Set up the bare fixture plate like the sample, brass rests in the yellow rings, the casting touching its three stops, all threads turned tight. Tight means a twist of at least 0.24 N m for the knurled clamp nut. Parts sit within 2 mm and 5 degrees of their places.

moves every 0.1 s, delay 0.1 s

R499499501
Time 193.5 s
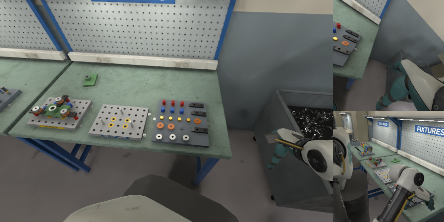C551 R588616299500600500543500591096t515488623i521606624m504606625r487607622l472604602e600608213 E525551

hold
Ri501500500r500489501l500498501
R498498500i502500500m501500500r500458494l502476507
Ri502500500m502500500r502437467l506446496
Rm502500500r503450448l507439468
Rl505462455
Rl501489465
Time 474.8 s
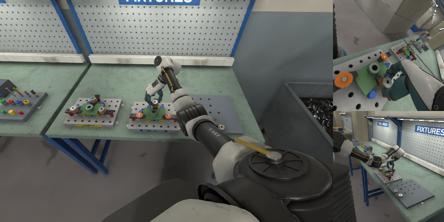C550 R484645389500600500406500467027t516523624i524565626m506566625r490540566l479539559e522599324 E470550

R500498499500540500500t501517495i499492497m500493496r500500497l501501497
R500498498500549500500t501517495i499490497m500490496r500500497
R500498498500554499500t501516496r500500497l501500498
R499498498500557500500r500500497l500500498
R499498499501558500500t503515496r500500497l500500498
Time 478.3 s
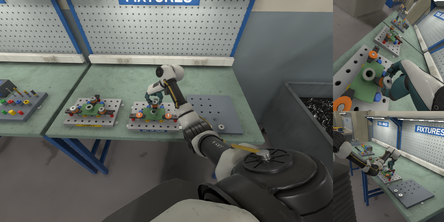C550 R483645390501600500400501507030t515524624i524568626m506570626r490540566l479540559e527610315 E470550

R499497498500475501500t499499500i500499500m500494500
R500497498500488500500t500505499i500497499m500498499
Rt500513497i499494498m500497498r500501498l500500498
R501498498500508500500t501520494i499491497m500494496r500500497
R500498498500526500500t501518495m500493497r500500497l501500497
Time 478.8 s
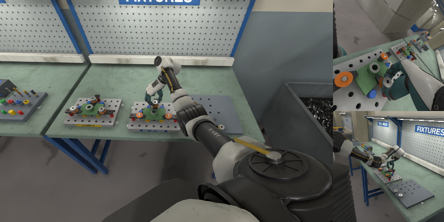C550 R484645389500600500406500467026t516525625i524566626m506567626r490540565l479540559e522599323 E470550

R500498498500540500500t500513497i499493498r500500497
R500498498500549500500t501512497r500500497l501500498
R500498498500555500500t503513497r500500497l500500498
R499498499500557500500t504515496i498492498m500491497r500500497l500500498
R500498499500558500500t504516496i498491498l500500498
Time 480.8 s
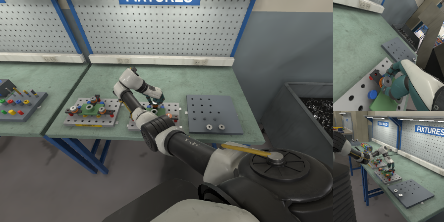C550 R484645390500600500598500521024t516527624i524565626m505565625r490543556l478542551e493598310 E470550

hold
R500498498500502500500t500513497i499492498m500495498
Rt500505499i500497499m500498499
R500498498500486500500t500499500i500501500m500501500
R499498498500467500500t500497500i499504500m500503500
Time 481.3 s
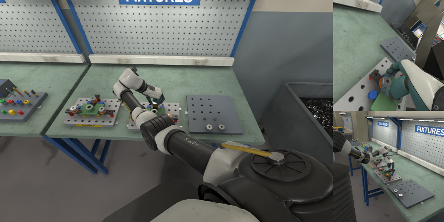C550 R484645390500600500598500520025t516525625i525565626m506566625r490543556l478542551e493598311 E470550

R499498498500453500500t500495500i499505500m500505500
R500498498500447500500t499494500i499508500m500507500r500498504l500499502
R500499499500444500500t499497500m500505500l501498506
R500499499500442500500i500502500m500502500r500498507
R500498499501442500500t499501500r500500504l500499502
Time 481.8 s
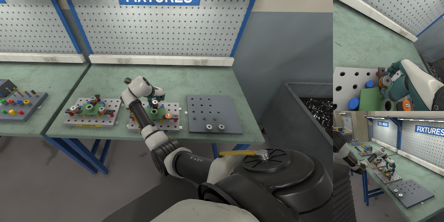C550 R484645390500600499548501588040t516520625i523575626m506574625r490541560l479540555e501615297 E470550

R500498499501442500500r500500503l500500502
R500498499500443500500r500500502
R499498499500442500500r500500502
R499498499500442501500r500500502l500500502
R499499499499442501500
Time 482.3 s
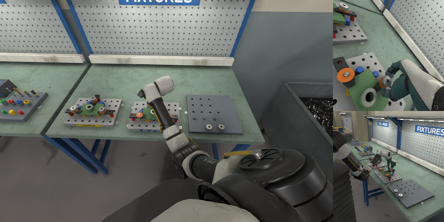C550 R484645390501600500451500587038t515520625i524574626m506574625r490541565l479539558e518622297 E470550

R500498499499442501500r500499501
R500498499499442501500
R500497499499444501500t500505500i500493500m500495500
R499497498499449500500
R499497498500455500500t500505500i500493500m500495500
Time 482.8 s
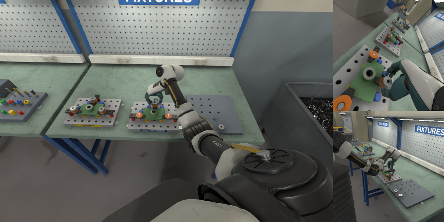C550 R483645390501600500400501506033t515523625i524570626m506571625r490540566l478539560e528611314 E470550

R499497498500469501500t500505500i500493500m500495500
R500497498500484501500t499500500i500493500m500495500
R501498498500494500500i500498499m500495500
R501498498500501499500t500508498i499495498m500498499
R501498499500518499500t501516496i499493497m500496497r500500497l501500498
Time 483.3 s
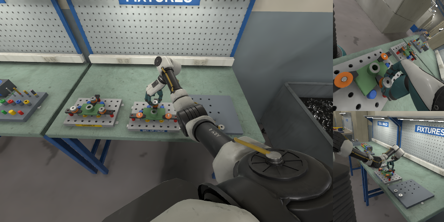C550 R484645389500600500406500467027t515524625i524565626m506566626r490540566l478539560e522599323 E470550

R501499499500535500500t502521494i499490497m499493496
R501498499500547500500t502519495m499492497r500500497l501500497
R500498498500553500500i498490497r500500497
R499498498500556500500t503516496i497489497m500491497r500500497l501500498
R499498499501557500500r500500497l500500498
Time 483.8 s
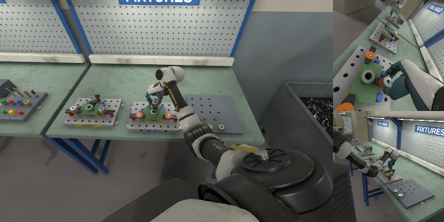C550 R484645389500600499407500536024t514527624i525565626m506567625r490540562l479539556e529613311 E470550

R500498499501559499500
R500498499500559499500r500501497l500500498
R500498499500559499500
R500498498500558499500l500501498
R500498498500557499500r499501498l500501498
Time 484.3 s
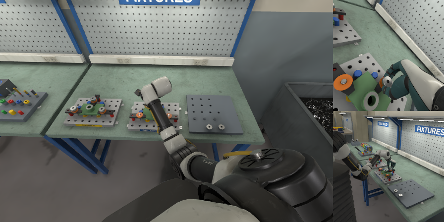C550 R484645390499600499482501598024t515527624i524565626m506567625r491540558l479540553e516622296 E470550

R500498498500558499500
R500499498500558499500
R500499498499558499500t502517495i498488496r500502499l500501499
R500498498499556499500t502514496i498489497m500493497
R500498498499550499500t502513497i498490497m500494498
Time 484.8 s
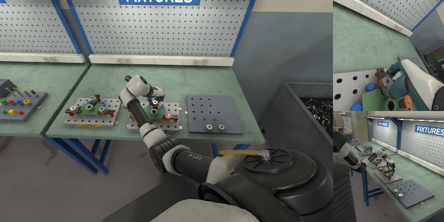C550 R484646390499600500575501566024t516527624i524565626m506566625r490542556l478541551e499613299 E470550

R500498497500544499500t501510497i498492498m500495498
R500498497500532500500t500504499i500498499m500498499
R500498497500514500500t500499500i500501500m500501500r500499500
R500498497500488500500t500498500i500503500m500504500
R499498498500467500500t500496500i500505500m500506500
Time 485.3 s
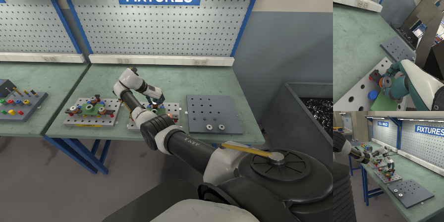C550 R484646389500600500598500520027t516524625i525566626m506567625r490542556l478542551e493598311 E470550

R500498498500453500500t499494499i499509499m500507500r500499502l500498504
R500498499500447500500t499496500m500503500r500499506l500499503
R500499499500444500500t499499500i499503500r500499505l501498506
R500499499500443500500i500499500l501499504
R500498499501442500500t500501500r500501504l501499504
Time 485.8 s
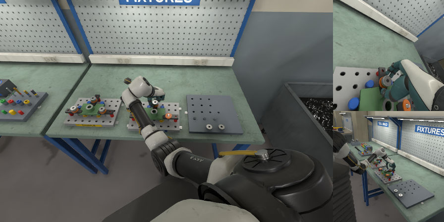C550 R484646390500600499548501588039t515520624i523575625m506573625r490541561l478539556e501615297 E470550

R500498499501442500500
R500498499500442500500r500500502l500500502
R499498499500442501500r500500502
R499498499500442501500r500499501
R499499499500442500500r500499501
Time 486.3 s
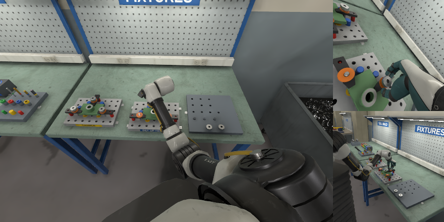C550 R484645390500600500450500587038t515520624i524574625m506573625r490541565l478539559e518622297 E470550

R500498499499443500500r500499501
R500498499499442501500
R500498498499445501500t500505500i500496500m500496500
R500497498499448501500
R500497498499455500500i500496500m500496500
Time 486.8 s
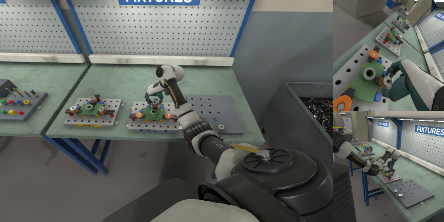C550 R483646389501600500400501506034t515523624i524571625m506571625r490540566l478539560e528611314 E470550

R500497499500469500500t500504500i500496500m500496500
R499497498500484500500t500504500i500496500m500496500
R500497498500494500500t500499500i500496500m500496500
R500498498500501500500i500496500m500501500
R500498498500518500500t500506499i500499500m500498499
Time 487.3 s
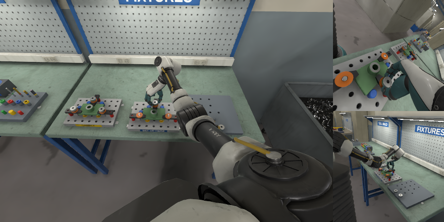C550 R484645389500600500405500467028t516524625i524566625m506567626r490540566l479539560e522599323 E470550

R500499499500535500500t501514497i499497499m500495498r500500498l500501498
R501499498500547500500t501519495i499494498m500492497r500500497l501500497
R500498498500553500500t502518495i499493498m500492497l501501497
R499498498500556500500i499491498m500491497r500500497l501501497
R499498498500558500500t503516496m500490497r500500497
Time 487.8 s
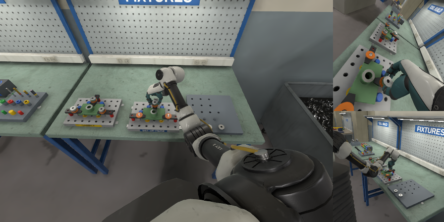C550 R484646389500600499407500536024t514528624i524566625m506567625r490540563l479540557e529613311 E470550

R499498499500558500500r500500497l500500498
R499499499500558499500r500500497l500500498
R499499499500558499500
R500499498500557499500i498492497r500501497l500501498
R500499498500557499500
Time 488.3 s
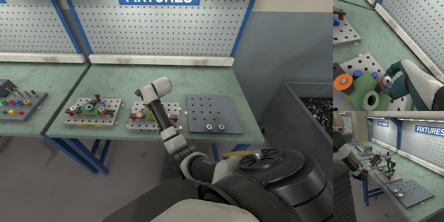C550 R484646390498600499482500598024t515528624i525566626m506567625r491540559l479540553e516622296 E470550

R500499498500558498500
R499498498499558498500r499501499l500501499
R499498499500558499500
R500498499500555499500
R500498498500551500500r500501499l500500499
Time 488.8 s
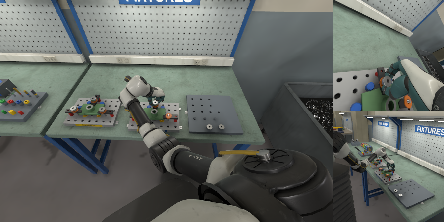C550 R484646390499600500574501567024t516528624i524566625m506566625r490541557l478542551e499613299 E470550

R500498498500545500500
R500498498500529500500
hold
R501498498500502500500
hold
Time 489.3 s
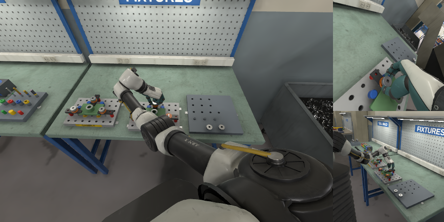C550 R484646389500600500598500521024t516527624i524566625m506566625r490542556l478542551e493598310 E470550

R500498498
hold
R500498498500501500500t500509498i499496499m500496499
R500498498500504500500t500499500i500499500m500499500
R500498498500495500500t500498500i500502500m500502500
R500498498500476500500t500496500i500504500m500504500
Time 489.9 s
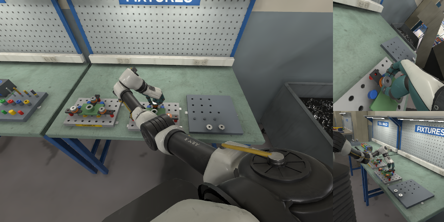C550 R484646390500600500598500518025t516526625i524566625m506566625r490542556l478542551e493597311 E470550

R499499498500460500500t500495500i500507500m500507500r500499502l500499501
R500499498501450500500t499495500m500506500r500498506l501497503
R500498499501445500500t499498500i500502500m500503500r500500505l500499504
R500498499500443500500r500500503l500499503
R500498499500443500500r500500502l501499505
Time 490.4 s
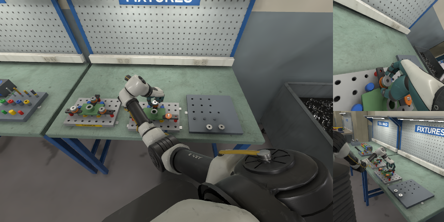C550 R484646390499600499564501577038t516520625i524573625m506573625r490541561l478540554e500614298 E470550

R500499499501443500500r500500502
R500498499501443500500r500500502l501500504
R500498499500442500500r500500502
R499498499500441500500r500500502
R499498499500442501500r500500502
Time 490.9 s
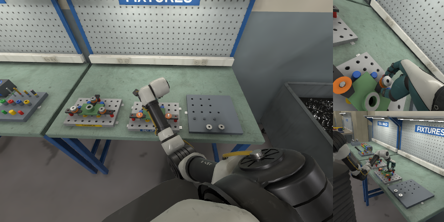C550 R484646390500600500470501595038t515520625i524573625m506573625r490541564l479539559e516622296 E470550

R499498499499442501500
R500498498499442500500r500499501
R500498498499443500500t500506500i500496500m500495500
R500498499499447501500
R500497499499451501500t500506500i500496501m500495500
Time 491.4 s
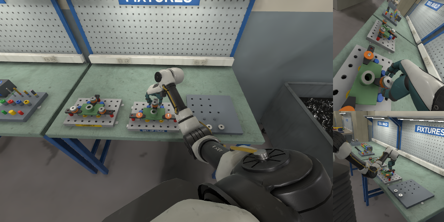C550 R483646389501600500403501524036t515521625i524572625m506572626r490540566l479539560e528613312 E470550

R500497498499461501500t499502500i500496501m500495500
R499497498500476500500t499499500i500495500m500497500
R500498497500490500500i499493499m500500499
R500497497500497500500t500503499i499497499m500498499
R501498498500509500500t500511498i499496499m500496499r500500499l500500499
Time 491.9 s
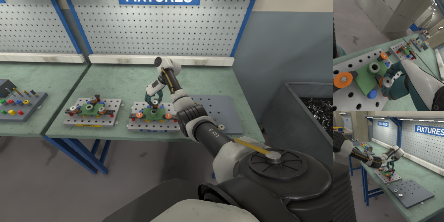C550 R484646389500600500405500468028t515523625i524565626m506567626r490540566l479539560e522599323 E470550

R500498499500527499500t501516496i499494498m500493498r500500497l500500497
R500499499500541499500
R500499499500550500500t502515496i499493498m500492497r500500497l501500497
R500499499501555500500r500500497l501501498
R500498499501557500500t502515496i499492498m499491497r500500497l501501498
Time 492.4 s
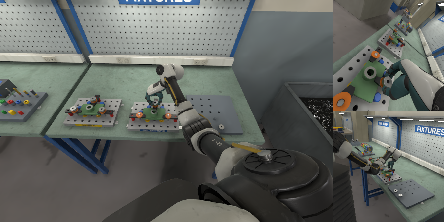C550 R484646389501600499401501517024t515527624i524565625m506567625r490540563l479539557e528611314 E470550

R500498499500558500500t502517496i499491498m499490497r500500497l500500498
R500499499500558500500i498490497m499489496r500500497l500500498
R500499498500558499500l500500498
R500499498500558499500t503517495r500501498l500501498
R500499498500558499500
